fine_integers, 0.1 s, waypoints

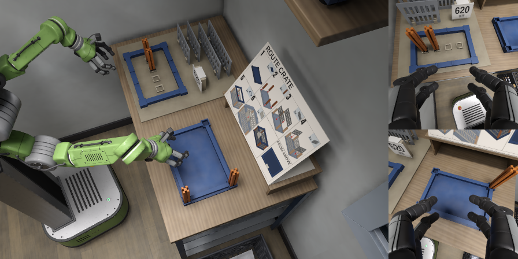R 502 -365 188, 59 8 -80, 16 -99 2, 58, tips 18 -37 146, 18 38 147, -18 36 146, -18 -36 147. L 445 115 203, 53 -19 -83, -34 -94 0, 59, tips 18 37 147, 18 -37 147, -18 -37 147, -18 37 147. Base. Camera 328 -838 1268, 22 42 -88, 87 -49 -2
50241,-36453,18765,-29420,-2478,-9833,5845,1807,-3685,14631,1842,3760,14690,-1842,3619,14630,-1842,-3649,14671,44463,11466,20265,28680,-5019,8810,5860,1842,3734,14662,1842,-3725,14672,-1842,-3727,14672,-1842,3740,14673,0,0,0

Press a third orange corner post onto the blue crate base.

52250,-30359,18668,-28548,-4773,-9629,5852,1807,-3705,14633,1842,3774,14656,-1842,3619,14637,-1842,-3607,14632,44457,11447,20266,28670,-5112,8847,5896,1842,3684,14700,1842,-3751,14675,-1842,-3750,14675,-1842,3765,14676,31,58,2
